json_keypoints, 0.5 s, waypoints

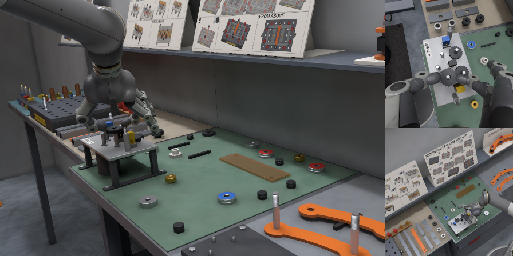R 534 15 128, 34 41 -85, 78 -63 1, 32, tips 0 -30 158, 30 95 176, 0 25 161, -30 95 176. Base. Camera -133 -751 388, 76 60 -27, 60 -80 -9
{"arm": {"points": [492.8, -34.0, 229.0, 513.7, 31.4, 127.2, 553.9, -0.9, 127.8], "thumb": [0.0, -29.8, 158.4], "index": [30.3, 95.3, 175.5], "middle": [0.0, 25.0, 160.6], "ring": [-30.3, 95.0, 175.5]}, "base": [0.0, 0.0, 0.000]}

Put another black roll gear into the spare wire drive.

{"arm": {"points": [493.4, -34.5, 216.8, 520.0, 26.3, 115.1, 548.7, 3.2, 115.5], "thumb": [0.0, -19.9, 154.3], "index": [30.3, 95.0, 175.7], "middle": [0.0, 9.2, 152.7], "ring": [-30.3, 95.1, 175.4]}, "base": [0.1, 0.2, 0.000]}
